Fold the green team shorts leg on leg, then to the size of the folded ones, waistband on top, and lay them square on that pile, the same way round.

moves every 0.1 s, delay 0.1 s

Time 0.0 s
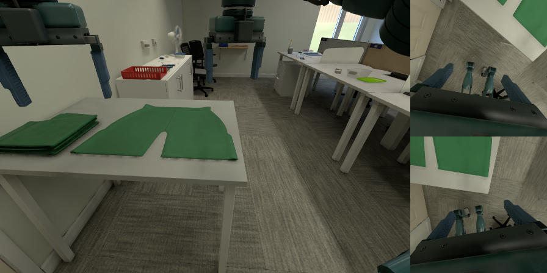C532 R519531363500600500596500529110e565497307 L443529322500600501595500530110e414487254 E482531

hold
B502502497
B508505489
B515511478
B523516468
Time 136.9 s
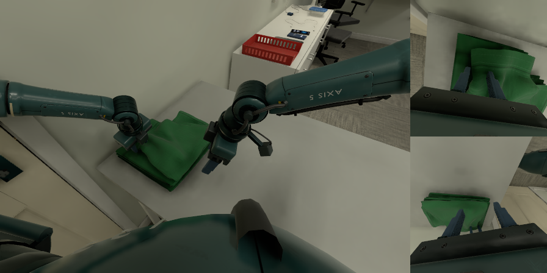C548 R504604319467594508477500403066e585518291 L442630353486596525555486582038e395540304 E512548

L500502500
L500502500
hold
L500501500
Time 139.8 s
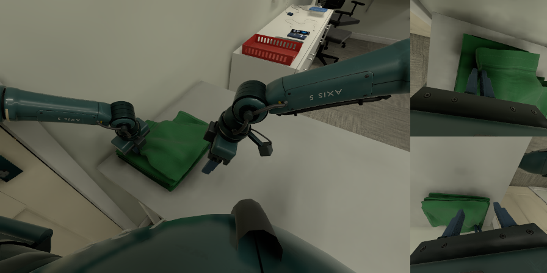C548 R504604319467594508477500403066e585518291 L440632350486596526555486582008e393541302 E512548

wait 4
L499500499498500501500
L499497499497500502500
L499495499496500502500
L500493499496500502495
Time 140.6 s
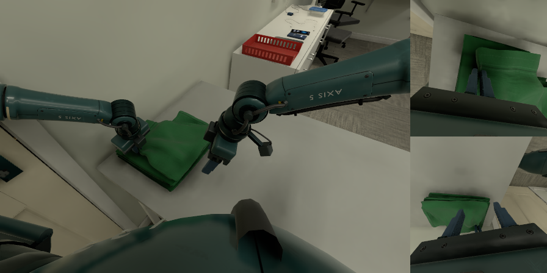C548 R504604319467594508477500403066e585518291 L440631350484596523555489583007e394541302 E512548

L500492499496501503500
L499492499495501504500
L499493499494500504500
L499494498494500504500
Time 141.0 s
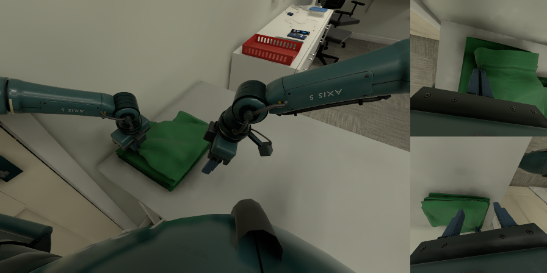C548 R504604319467594508477500403066e585518291 L439628349480597516556498583003e395539304 E512548

L498495497494500504500
L497495496494500503500
L498496496495500503500
L498497497497500503500
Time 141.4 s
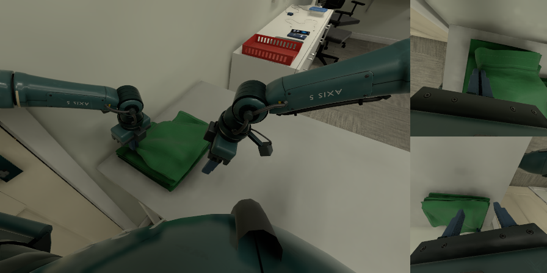C548 R504604319467594508477500403066e585518291 L438626348475597508556508583003e397538306 E512548

L499499498498500502500
hold
hold
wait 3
L500496500
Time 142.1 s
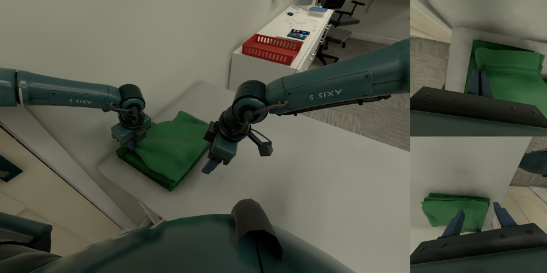C548 R504604319467594508477500403066e585518291 L438626347473596506555511582003e399538307 E512548

L502492501
L503488502
L504486502
L504486501
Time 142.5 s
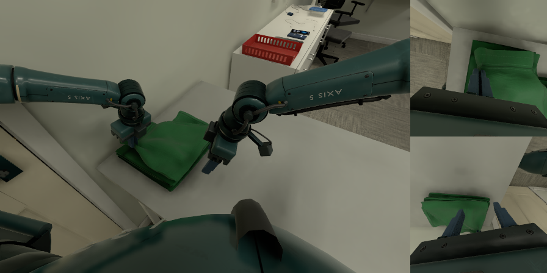C548 R504604319467594508477500403066e585518291 L439622348473596506556511582003e398537307 E512548

L504485501
L504485502
L504486501
L504488501
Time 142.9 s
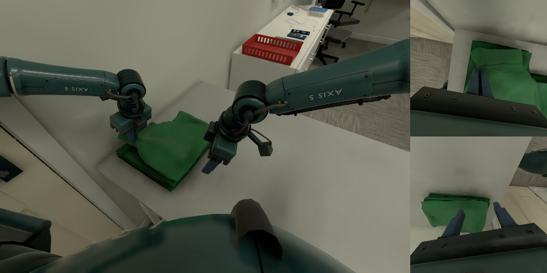C548 R504604319467594508477500403066e585518291 L441615348473596506555511583003e398534306 E512548

L503491501
L502495501
hold
hold
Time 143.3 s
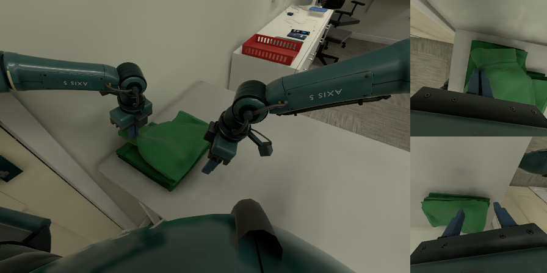C548 R504604319467594508477500403066e585518291 L442612349473596506555511583003e399533307 E512548

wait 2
L503498501499500501500
L506496503498500502500
L508494505496500503500
L509494506495500503500
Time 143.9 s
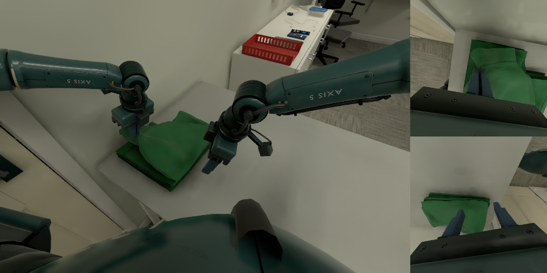C548 R504604319467594508477500403066e585518291 L443611349472596504555513582003e401533308 E512548

L511493506495500503500
L512493506495500503500
L512492506495500504500
L512492507495500504500
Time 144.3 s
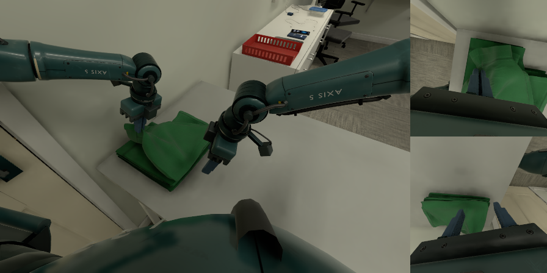C548 R504604319467594508477500403066e585518291 L448608352467594497554521581003e408532313 E512548

L511493507495500503500
L511494506495500503500
L509494504496500503500
L508495503497500502500
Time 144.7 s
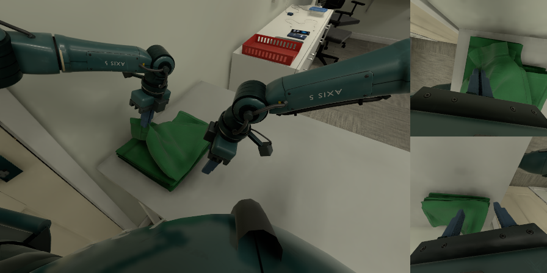C548 R504604319467594508477500403066e585518291 L452605355462592490553531579003e417531317 E512548

L504497502
L501499501
Le502495500
hold
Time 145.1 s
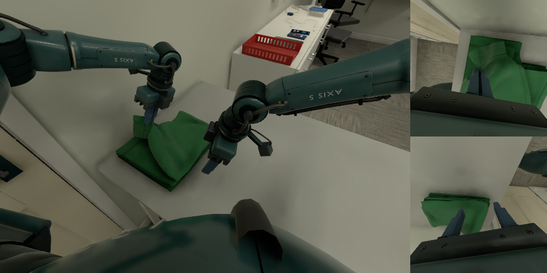C548 R504604319467594508477500403066e585518291 L454604356461591487552534578003e420531318 E512548

R500500500
hold
hold
L503499501498499499500
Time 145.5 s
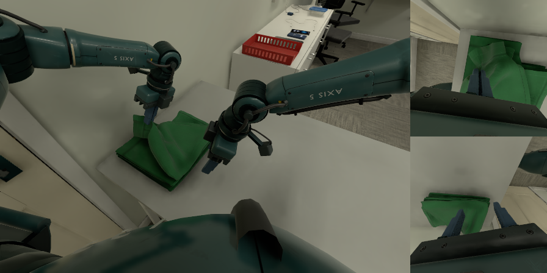C548 R504604319467594508477500403066e585518291 L454604356461591487552533578003e421530318 E512548

L507498501496498497500
L510498501495497495500
L510498502494497494500
L511497502493497493500
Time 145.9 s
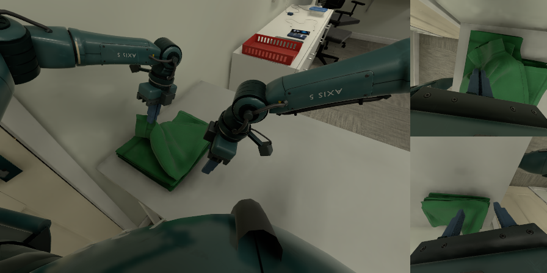C548 R504604319467594508477500403066e585518291 L457603356465592482552535578003e423531319 E512548

L513497502493496493500
L513497502493496493500
L513497503493496493500
L513497503493497493500
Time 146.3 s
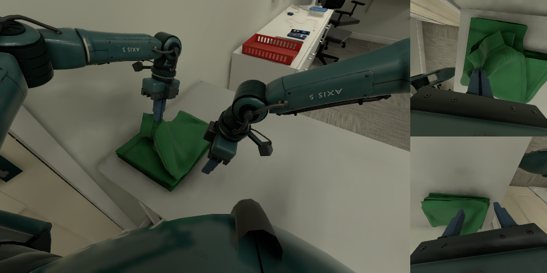C548 R504604319467594508477500403066e585518291 L463602357477592469551538577003e426533320 E512548

L512497502493497493500
L510497501494497494500
L508497501496497496500
L504499501498499498500
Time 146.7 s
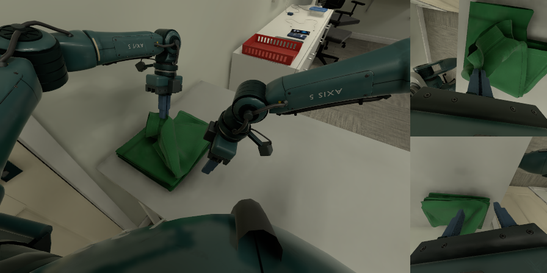C548 R504604319467594508477500403066e585518291 L467601358487591460551541576003e430536321 E512548

L502500501499500499500
L500500500
hold
hold
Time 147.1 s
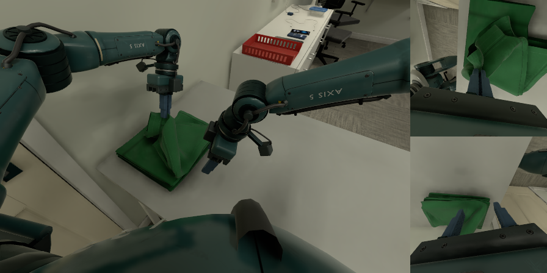C548 R504604319467594508477500403066e585518291 L468601358489590458551541575003e432537322 E512548

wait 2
R499500499500496498500 L501500500
R498500498500493496497 L502500501
R498501497501492495500 L502500501
R498501497501491494500 L502500500
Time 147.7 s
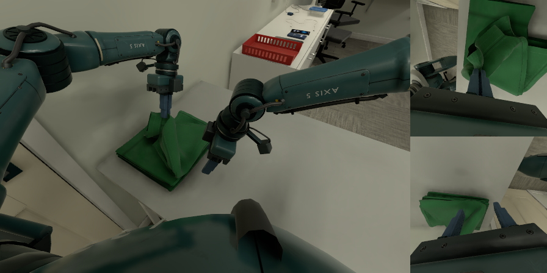C548 R504604318469595506482501402063e584518292 L469601359489590458551541576003e432537322 E512548

R497501497502489494500 L503500500
R497501497502488494500 L503501501
R497501497501488493500 L503501501
R497501497501488492496 L503500500499499500500
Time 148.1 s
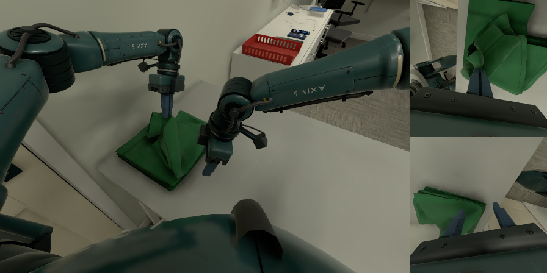C548 R503604317477597504498504400063e579518293 L470601359489590458551541576003e433537322 E512548

R496502497502487492500 L504500500
R496502496502486492494 L504501501
R496502496502485492500 L504501501
R496503497502485491500 L504501501
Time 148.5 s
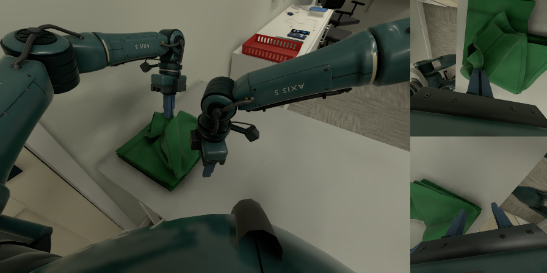C548 R501605316487599503516505401057e572517294 L471601359489590458550542576003e435537322 E512548

R496503497502485491500 L504501500
R496503496502484491496 L504501500499500500500
R496503496502484491500 L504501501
R495503497502484491500 L504501501
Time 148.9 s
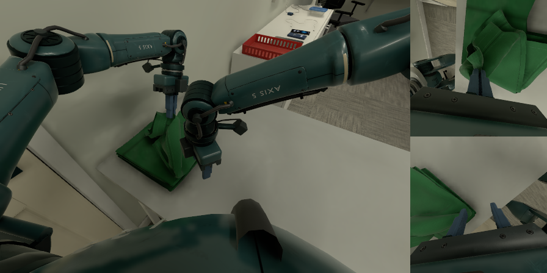C548 R499606314501600505542504409053e564517296 L473602359489590457550542575003e437538323 E512548

R495503498503484491500 L504500500
R494503498505483492496 L505500500
R494503498507483493500e479494497 L505501501
R494504498508484494500 L504501501499500499500
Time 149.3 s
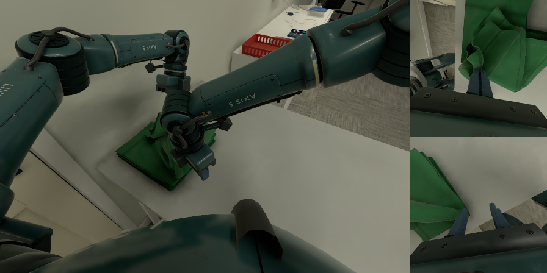C548 R497607313511599510561501421049e555516295 L474602359489590457550542575003e439539323 E512548

R494505498507484494500e488504500 L503501501
R493505499507484494496e493513503 L504501501
R493505499508484495500e495516504 L505501501
R493505499508484495500e494514503 L504500500499499500500
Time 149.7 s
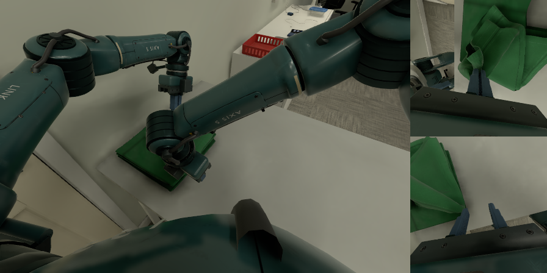C548 R495609312517596524579502438045e549518295 L476603360490589456551543575003e441539323 E512548

R493506498507485495500e493513502 L503500500
R493507498507486495497e494514502 L504501501
R493506499507486495500e494514502 L504501501
R493506499506487496500e495515502 L504501501
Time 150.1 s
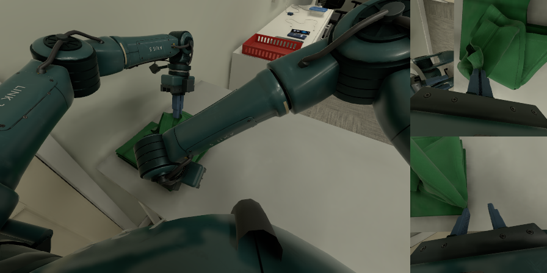C548 R491611312516591538591501459042e546524296 L478603360490589455550543575003e443540323 E512548

R494506499506487496500e497516502
R494506499506488496500e499515502 L502501500
R494505499505489496500e497515501 L503500501
R494505499505490496497e498515501 L503500501499500500500
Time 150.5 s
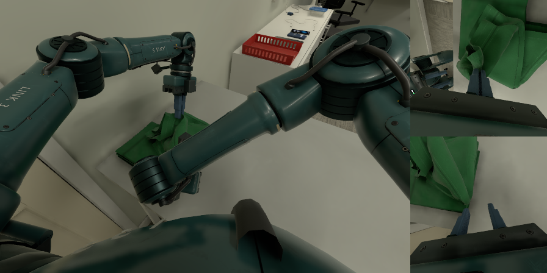C548 R488614311513585551598497480042e545530297 L479603360490589455550543575003e445540323 E512548

R495505499504491497500e499514501 L503500500
R496504499503492498500e498510500
R498502499502496499500e499505500 L501500500
hold
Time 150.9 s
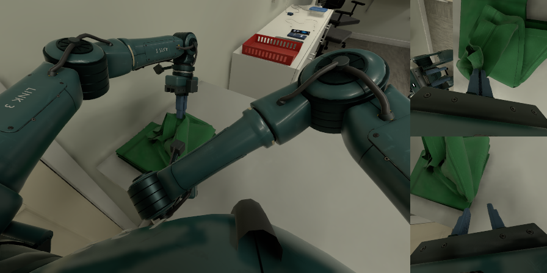C548 R486616311510581558600493493039e544536298 L480603361490589455550544575003e447541323 E512548

hold
R500501500500500500500
hold
hold
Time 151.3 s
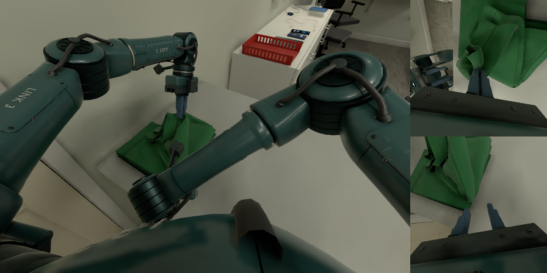C548 R486616311509581558600493494039e544537298 L480604361490589455550544575003e447541323 E512548

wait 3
L502500499 B501502500
L503500498 B501503500
L504500497 B502505500
L506499496 B502507500
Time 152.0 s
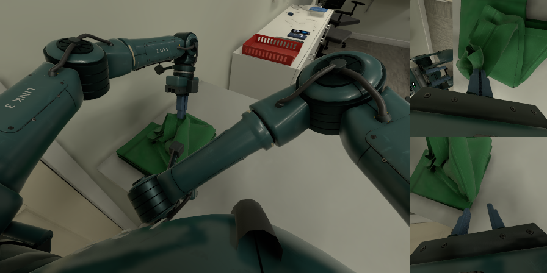C548 R486617311509581558600493494039e544537298 L481604360490589455550544575003e447541323 E512548

L508500496 B503509500
L508500495 B503510500
L509500494 B504511500
L511500493 B504512500
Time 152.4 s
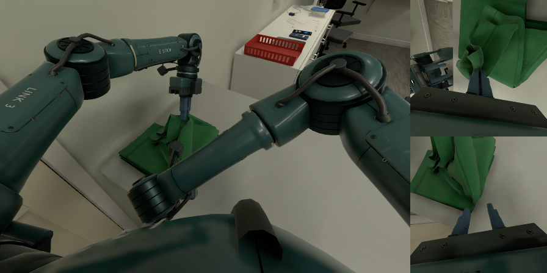C548 R486617311509581558600493494039e543537298 L484604359490589455550544575003e447541324 E512548

L512500493 B505513500
L512500492 B505513499
L513500492 B505514499
L514500491 B505515500
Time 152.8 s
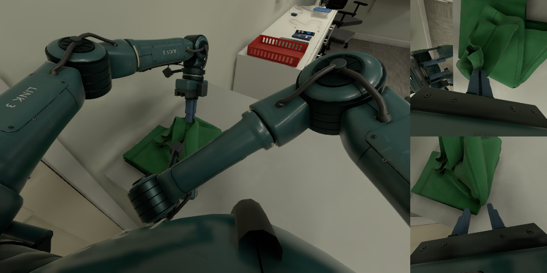C548 R486617311509581558600493494039e544537298 L489604355490589455550544575003e448541323 E512548

L513500491 B505515500
L513500492 B505516500
L513500492 B505515500
L513500491 B505515500
